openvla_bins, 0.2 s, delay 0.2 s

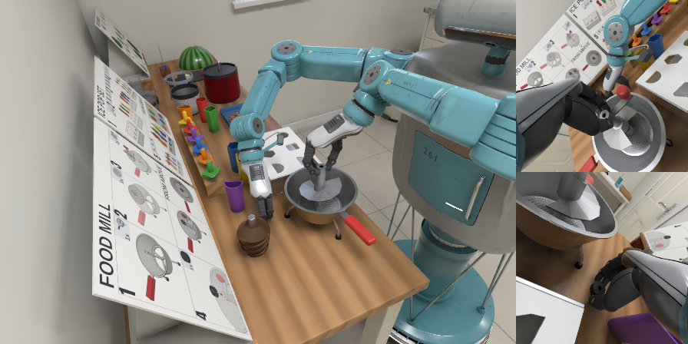R 17 101 840, 8 77 63, 13 62 -78, 28, tips 15 24 124, 24 67 125, 6 67 126. L 148 -12 726, 6 76 65, 97 -18 13, 13, tips 15 -33 125, 24 -60 125, 6 -61 126. Base. Camera 1404, -8 -77 -63

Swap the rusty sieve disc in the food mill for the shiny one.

128 128 128 128 128 128 23 128 128 127 128 127 128 128 128 128 129 134 132 128 128 128 0 128 128 128 128 128 128 128 128 128 128 128 128
